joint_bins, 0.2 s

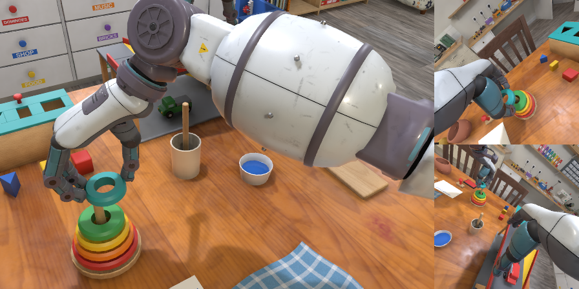R joints 17 76 32 128 71 -79 30, 574 -473 264, 0 0 -100, 100 0 0, 119, tips 21 -14 152, 30 130 154, 6 130 155. L joints 112 -1 -77 65 46 -76 55, 887 -249 171, -2 1 -100, -98 18 2, 51, tips 22 -20 153, 30 -89 154, 6 -94 155. Torso joints 373. Camera 987 195 593, -44 -64 -63, -84 54 4

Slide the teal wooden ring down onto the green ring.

128 128 128 128 128 128 128 255 128 128 128 128 128 128 128 128 128 131 125 123 120 133 134 127 77 128 128 128 128 128 128 128 128 128 128
